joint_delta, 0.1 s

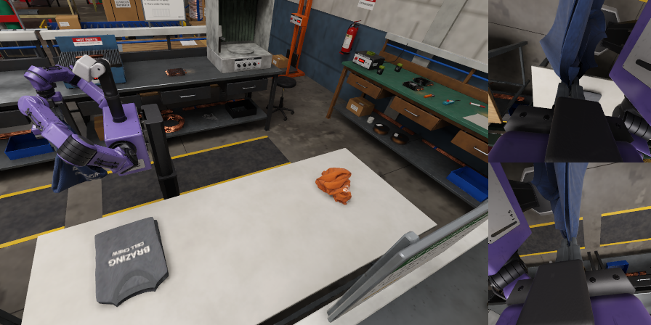R joints 133 40 96 110 8 -138 40, 323 -109 1223, -1 0 -100, 100 2 -1, 5. L joints 157 39 67 116 108 113 121, 322 108 1190, 0 0 -100, -100 -2 0, 8. Torso joints 727. Base. Camera -47 1199 1909, -36 -65 -67, -90 42 7

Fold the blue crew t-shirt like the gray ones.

R503501500503502501503495 L502501502502501501501499 B534500500
